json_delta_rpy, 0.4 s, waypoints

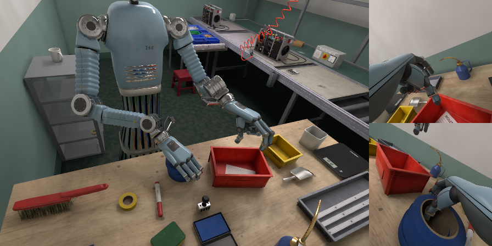R 553 87 943, 4 24 -97, 92 38 13, 51, tips 16 55 128, 25 123 128, 7 123 127, -12 124 122, -27 127 106. L 624 272 1111, 38 -5 -93, -82 -48 -31, 76, tips 16 -43 128, 26 -136 128, 7 -136 128, -9 -63 71, -21 -61 63. Camera 1003 -168 1596, -70 33 -63, 36 93 8

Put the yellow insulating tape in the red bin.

{"right": {"position": {"x": 4.1, "y": 6.1, "z": 15.8}, "rotation": {"roll": 0.0, "pitch": 0.0, "yaw": 0.1}, "grip": 0.48, "thumb": {"thumb_x": 0.2, "thumb_y": -1.2, "thumb_z": 0.8}, "index": {"index_x": -0.1, "index_y": 1.0, "index_z": -0.1}, "middle": {"middle_x": 0.0, "middle_y": 0.2, "middle_z": 0.0}, "ring": {"ring_x": 0.0, "ring_y": -0.1, "ring_z": -0.3}, "little": {"little_x": 0.0, "little_y": -0.5, "little_z": -0.3}}, "left": {"position": {"x": 0.1, "y": -0.4, "z": -0.5}, "grip": 0.76, "thumb": {"thumb_x": 0.0, "thumb_y": 4.6, "thumb_z": -0.6}, "index": {"index_x": 0.0, "index_y": -2.8, "index_z": -0.3}, "middle": {"middle_x": 0.0, "middle_y": -3.0, "middle_z": -0.3}, "ring": {"ring_x": -0.2, "ring_y": -0.6, "ring_z": 0.0}, "little": {"little_x": 0.6, "little_y": -0.6, "little_z": 0.1}}}
